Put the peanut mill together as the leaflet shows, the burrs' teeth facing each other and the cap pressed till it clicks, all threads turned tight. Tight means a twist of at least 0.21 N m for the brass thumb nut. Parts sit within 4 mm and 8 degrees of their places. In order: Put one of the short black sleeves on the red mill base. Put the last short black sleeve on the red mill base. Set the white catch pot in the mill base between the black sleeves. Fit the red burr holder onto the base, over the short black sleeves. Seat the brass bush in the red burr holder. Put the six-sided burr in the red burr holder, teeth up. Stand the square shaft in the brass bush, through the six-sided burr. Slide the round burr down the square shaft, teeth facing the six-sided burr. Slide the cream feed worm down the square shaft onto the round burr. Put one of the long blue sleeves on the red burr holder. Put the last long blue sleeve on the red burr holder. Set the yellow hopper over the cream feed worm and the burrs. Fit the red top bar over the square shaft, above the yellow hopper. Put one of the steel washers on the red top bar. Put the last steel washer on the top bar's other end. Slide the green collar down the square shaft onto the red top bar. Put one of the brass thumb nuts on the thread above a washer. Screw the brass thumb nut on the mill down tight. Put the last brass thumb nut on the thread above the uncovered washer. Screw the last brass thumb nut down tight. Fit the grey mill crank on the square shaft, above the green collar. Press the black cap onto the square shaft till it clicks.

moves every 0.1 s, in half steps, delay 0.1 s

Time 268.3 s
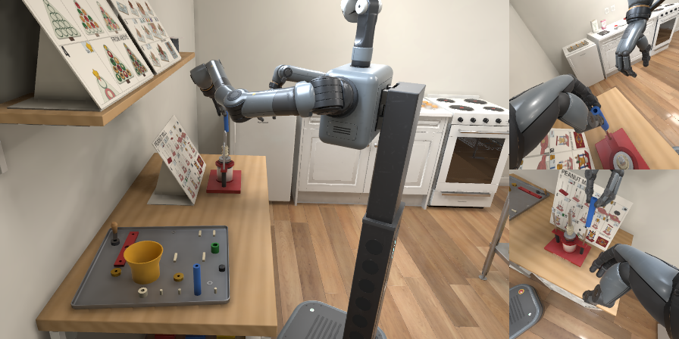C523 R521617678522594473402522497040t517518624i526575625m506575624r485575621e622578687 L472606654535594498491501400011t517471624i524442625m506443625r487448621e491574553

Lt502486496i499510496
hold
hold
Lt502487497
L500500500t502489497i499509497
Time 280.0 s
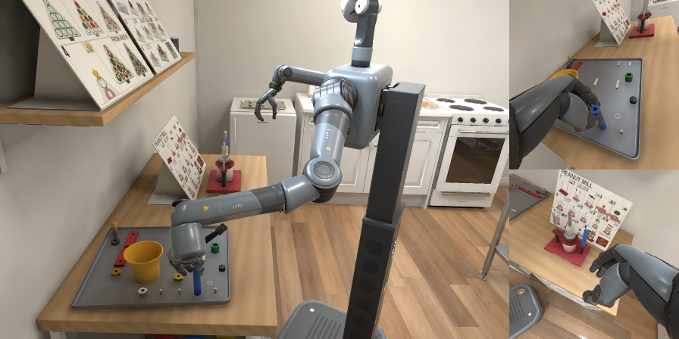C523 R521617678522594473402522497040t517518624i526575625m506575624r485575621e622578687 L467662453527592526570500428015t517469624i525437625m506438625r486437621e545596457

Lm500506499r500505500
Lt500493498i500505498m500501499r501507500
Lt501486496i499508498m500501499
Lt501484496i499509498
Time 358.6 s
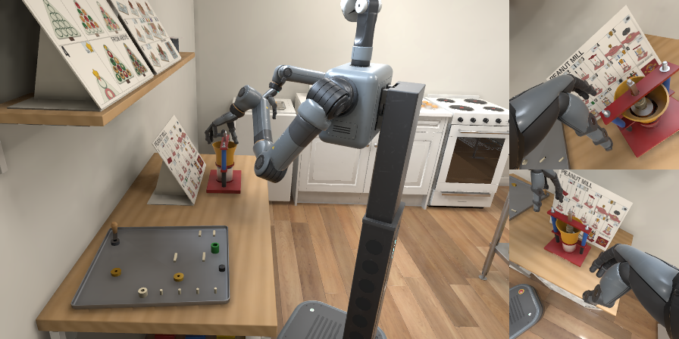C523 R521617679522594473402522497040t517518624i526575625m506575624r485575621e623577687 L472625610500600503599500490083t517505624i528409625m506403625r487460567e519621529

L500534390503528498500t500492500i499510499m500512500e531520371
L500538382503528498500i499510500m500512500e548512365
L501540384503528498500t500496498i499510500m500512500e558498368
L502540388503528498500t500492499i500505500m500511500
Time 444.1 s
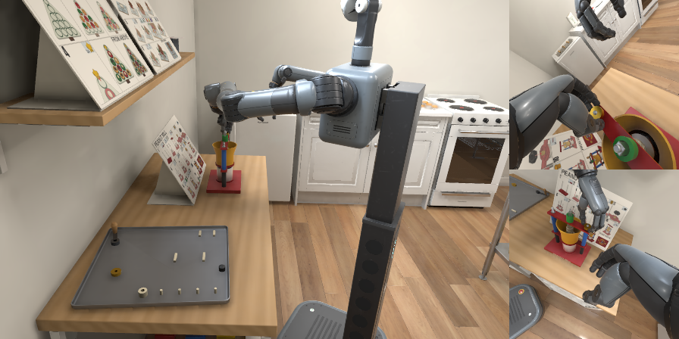C523 R521617678522594473402522497040t517518624i526575625m506575624r485575621e623577687 L473629654500600498479498402026t516477623i525434625m506435625r486457557e489573547

L500500500503414501500t500501500m500498499
L499500503503410501500i500499500
L498500501501406502500t500499500
L498500501501402502500m500499500r500500501
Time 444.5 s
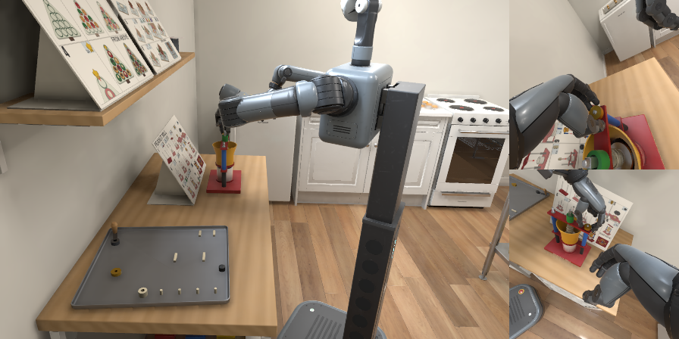C523 R520617678522594473402522497040t517518624i526575625m506575624r485575621e623577687 L472629653501600499544498410030t517479623i526431625m506433624r486457557e487576541

L498498501502402503500
L498498501499400503500t500499500m500498501r500501504e531512566
L498498501499404503500t500498500r500501505
L498498501500420504500r500501505
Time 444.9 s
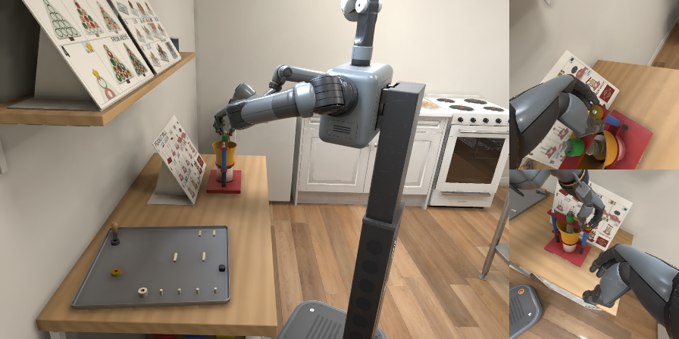C523 R521617678522594473402522497040t517518624i526575625m506575624r485575621e622577687 L472629653501600499593498463030t517478623i526431625m506432624r487458559e493581551

L498498501499440503500r500501505
L497498499499468503500t500499500r500501504
Lr500501504
hold
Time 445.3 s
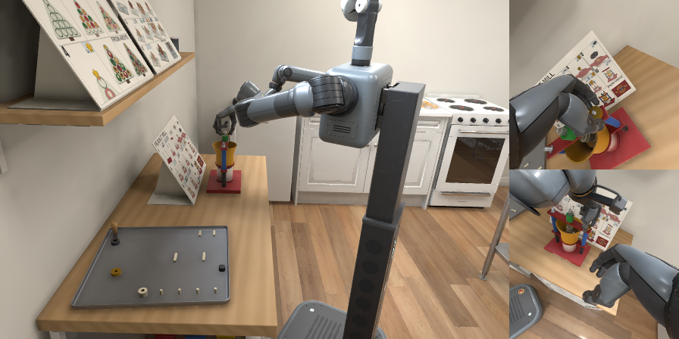C523 R521617679522594473402522497040t517518624i526575625m506575624r485575621e623577687 L472629654500600499600500499029t517476623i526431625m506431625r487459565e499582561

hold
L499498498500504500500i500504500m500504500
L500498500500508500500i499505500m500505500
L499500498500512500500i499506500m500505500
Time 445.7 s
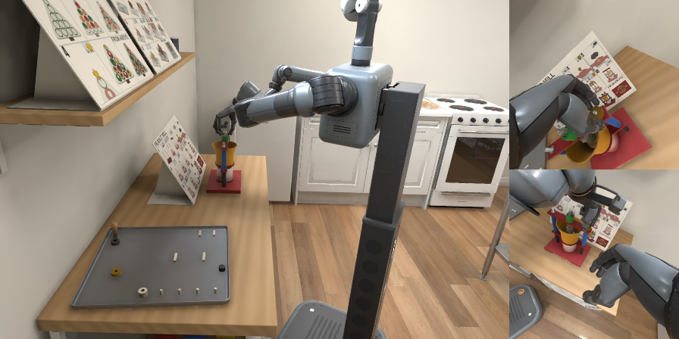C523 R521617678522594473402522497040t517518624i526575625m506575624r485575621e623577687 L472629654500600499600500497027t517477624i525433625m506433625r487460567e499582561

L501500497500518500500i499506500m500505500
L502500499500526500500i500501500m500505500e484494477
L502500499500532500500i500503499m500501500
L502500499500536500500t501487497i499508497m500504497r500500499
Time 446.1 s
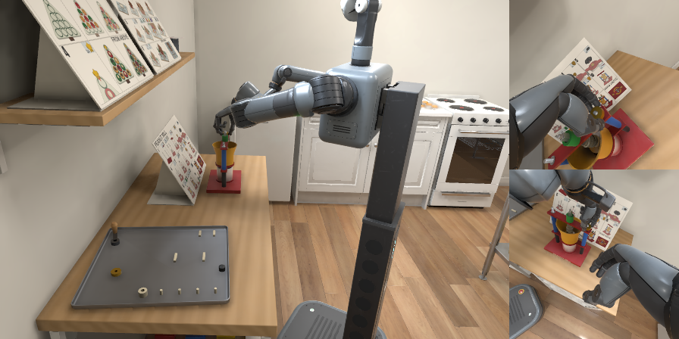C523 R520617678522594473402522497040t517518624i526575625m506575624r485575621e623577687 L472629653499600499598501481024t517477624i525435625m506438625r487460567e496581558

L503500501502536499500t502477494i499513496m500508496r500500497
L503500501501536497500t502476493i499514495m500509495
L501498502500536500500i499515495m500510496r500500497
L501498502500536500500t501477493r500500497
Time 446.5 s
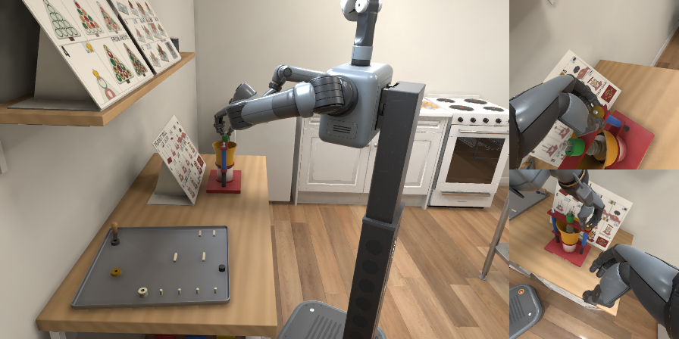C523 R520617678522594473402522497040t517518624i526575625m506575624r485575621e622577687 L472629653500600499589500455020t517474623i525436625m506439624r487460564e493581551

L503498501500534500500r500500497
L503498501500526500500t502474492i499516495m500511496r500500497e488490481
L503498501502516499500t502473491i499517495m500512495r500500497
L503498501502512499500t503470489i498518494m500513494
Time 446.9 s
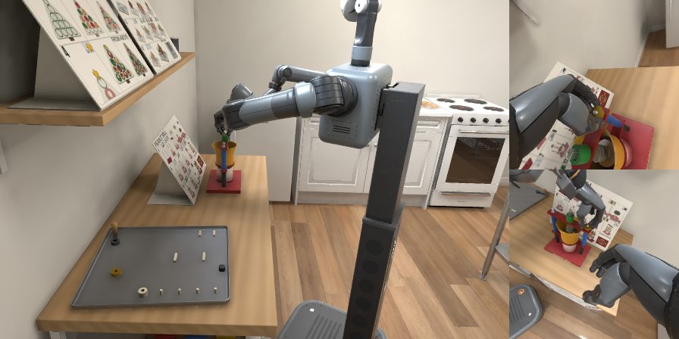C523 R520617678522594473402522497040t517518624i526575625m506575624r485575621e622577687 L472629653499600499577500436020t517474623i525436625m506439624r487460561e490580546

L503500501500512500500t503469488i498519493r500499497
L503500501500512500500
L501498502500512500500
L501498502499512498500
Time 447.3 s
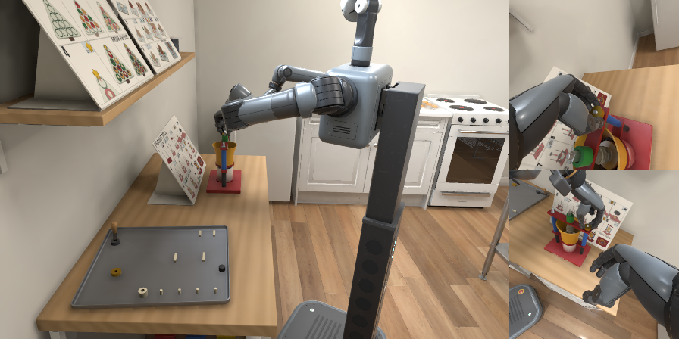C523 R520617678522594473402522497040t517518624i526575625m506575624r485575621e622577687 L472629653499600500571500430019t517473623i525436625m506439624r487459557e489579544

L501500502500512500500r500499499
L503500501500512500500
L503498501500512500500
L501498502500514500500
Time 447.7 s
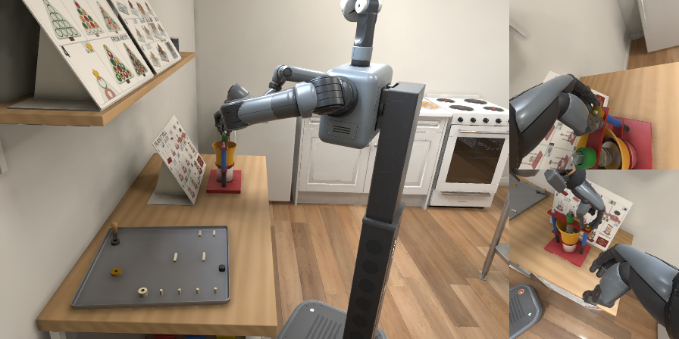C523 R520617678522594473402522497040t517518624i526575625m506575624r485575621e622577687 L472629653500600500564500424019t517473623i525436625m506439624r487458556e489579543

L503500501500516500500
L503500501500522500500
L503500501500530500500
L503498501499526498500
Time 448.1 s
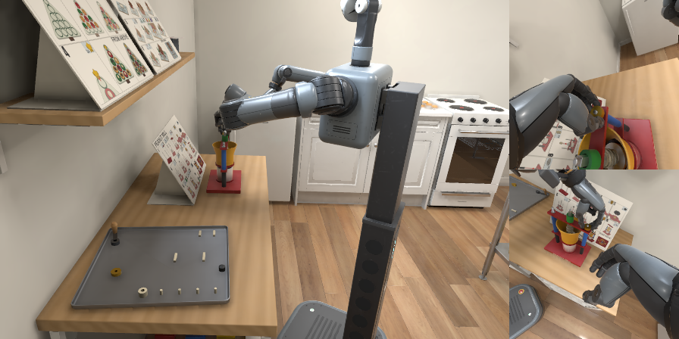C523 R520617678522594473402522497040t517518624i526575625m506575624r485575621e623577687 L472629653499600500553500415019t517473623i525436625m506439624r486458556e488578542

L503498501499518498500
L503498501500514500500
L503498501500512500500
L503498501500512500500
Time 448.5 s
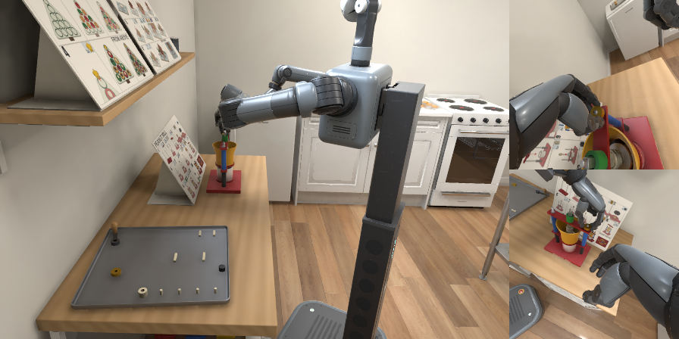C523 R520617678522594473402522497040t517518624i526575625m506575624r485575621e623577687 L472629653500600500541500409019t518473623i525436625m506439624r486458556e488577540

L503498501500512500500
L503498501500512500500
L503498501500498500500
Lt501470489r500499500
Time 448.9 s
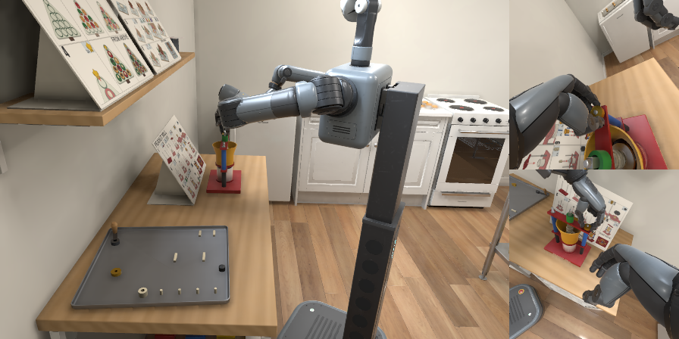C523 R520617678522594473402522497040t517518624i526575625m506575624r485575621e622577687 L472629653500600500534500406019t518473623i525436625m506439624r486458556e487576540

hold
hold
hold
L504498500500508500500
L506498499500518500500
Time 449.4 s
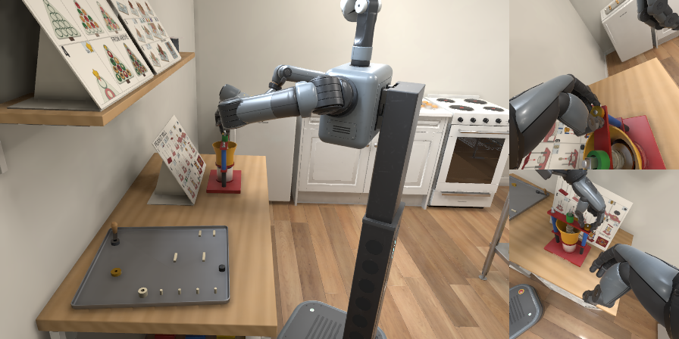C523 R520617678522594473402522497040t517518624i526575625m506575624r485575621e623577687 L472629653500600500536500407019t517473623i525436625m506439624r486457556e487577540

L506498499500526500500
L506498499500532500500
L506498499500536500500
L506498499500536500500
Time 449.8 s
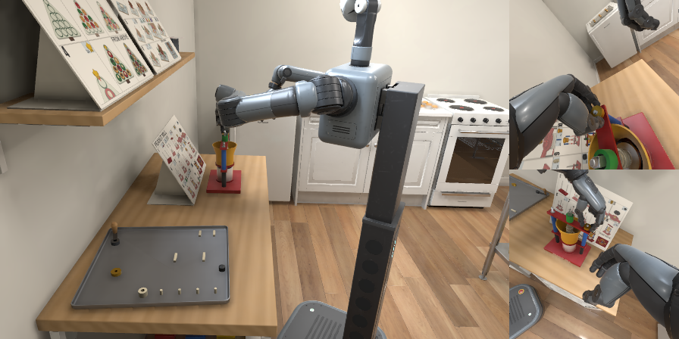C523 R520617678522594473402522497040t517518624i526575625m506575624r485575621e622577687 L472629653500600500516500401019t517473623i525436625m506439624r486457556e487575540

L506498499499536498500
L506498499497536499500
L508498498498536501500
L508498498500536500500
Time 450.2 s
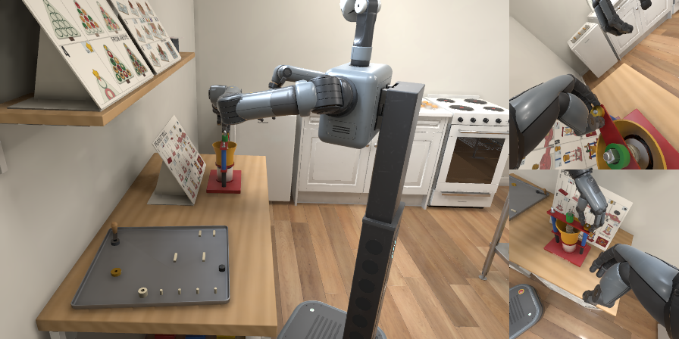C523 R520617678522594473402522497040t517518624i526575625m506575624r485575621e623577687 L472629654500600500490500400019t518473623i525436625m506439624r486457556e487574542

L508498498499528498500
L508498498499518498500t498470488
L503498498500496500500
hold
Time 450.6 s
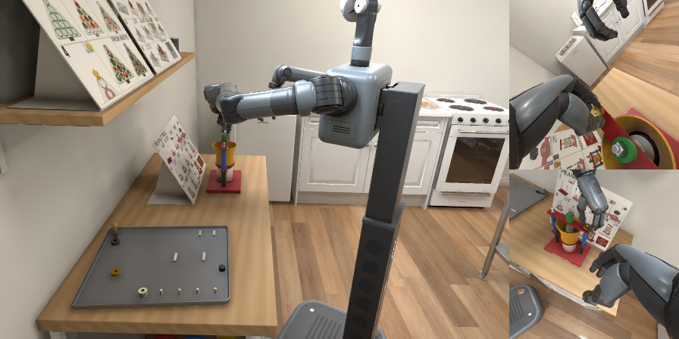C523 R520617678522594473402522497040t517518624i526575625m506575624r485575621e623577687 L473629654500600500475500403019t519474623i525438625m506439624r486457556e488574545

hold
hold
hold
L501498497500510500500
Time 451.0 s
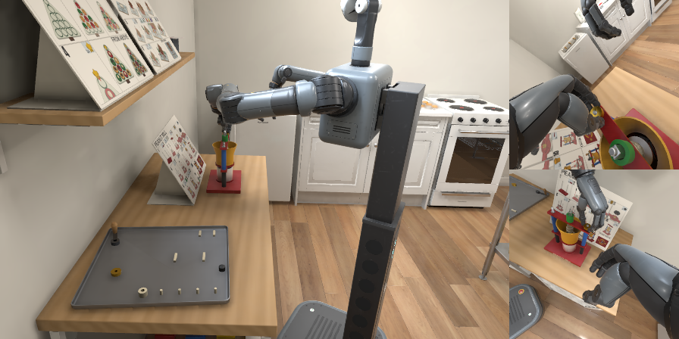C523 R521617678522594473402522497040t517518624i526575625m506575624r485575621e623577687 L473629654500600500479500402019t518474623i525438625m506438624r486457556e488574544

L502498496500520500500
L502498496500524500500
L501498497500526500500
L501498497500528500500
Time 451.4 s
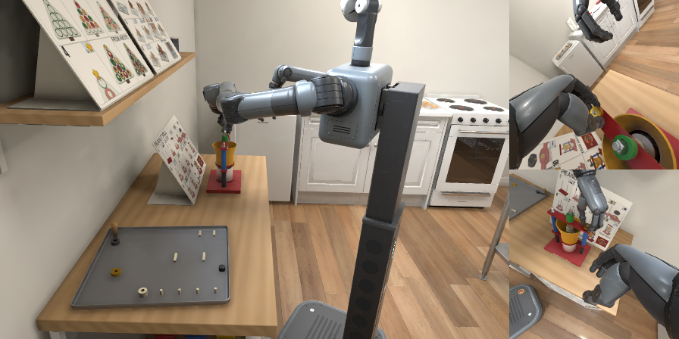C523 R521617678522594473402522497040t517518624i526575625m506575624r485575621e623577687 L473629653500600500466501406019t519473623i525438625m506438624r486457556e488574546

L501498497500528500500
L501498497498528501500t497470489
L501496497498528501500
L501498497500518500500
